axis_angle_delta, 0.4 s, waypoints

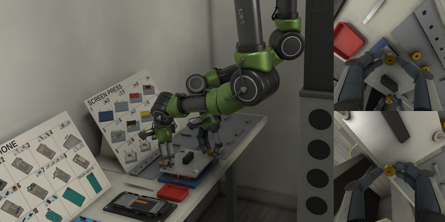R 278 -6 864, 1 1 -100, 86 -51 1, 28, tips 0 -24 145, 12 21 146, -12 21 146. L 390 120 863, -2 1 -100, 69 -73 -1, 28, tips 0 23 145, 12 -22 147, -12 -22 146. Base. Camera -354 1346 1599, 47 -80 -36, -87 -48 -8

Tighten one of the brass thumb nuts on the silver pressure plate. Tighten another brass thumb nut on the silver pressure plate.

right position: 0.0 0.0 0.0; rotation: -0.03 0.02 1.00 17.5; gripper: 1.9; thumb: 0.0 0.4 0.1; index: 0.0 -0.5 0.1; middle: 0.0 -0.4 0.1
left position: 0.2 -0.1 0.1; rotation: 0.00 -0.06 1.00 17.3; gripper: 1.8; thumb: 0.0 -0.3 0.0; index: 0.0 0.6 0.0; middle: 0.0 0.6 0.0
base: 0.0 0.0 0.0
